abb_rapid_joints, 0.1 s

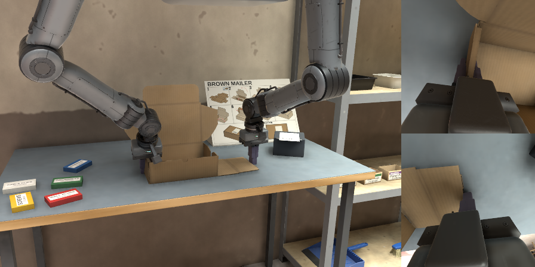R joints -8 8 -5 83 -8 -68 11, 381 -276 16, 11 -6 -99, 5 -100 7, 0. L joints 26 31 -86 84 0 -52 86, 401 121 22, 47 -1 -89, -1 -100 0, 13. Torso joints 647. Base. Camera -779 305 467, 92 -30 -26, -31 -95 0
T_ROB_R: MoveAbsJ [-8.4,8.2,-4.8,82.9,-8.3,-67.9,11.3], vmax, fine, tool0;
T_ROB_R: g_MoveTo 0.0;
T_ROB_L: MoveAbsJ [26.0,30.7,-86.3,83.6,-0.3,-52.4,86.3], vmax, fine, tool0;
T_ROB_L: g_MoveTo 13.4;
Set_torso [647.5];
Set_base [0.0,0.0,0.0];

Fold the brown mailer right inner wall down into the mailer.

T_ROB_R: MoveAbsJ [-13.8,8.3,-3.6,88.2,-8.7,-59.4,11.4], vmax, fine, tool0;
T_ROB_R: g_MoveTo 0.4;
T_ROB_L: MoveAbsJ [26.5,29.9,-89.9,81.4,5.5,-51.2,84.9], vmax, fine, tool0;
T_ROB_L: g_MoveTo 0.0;
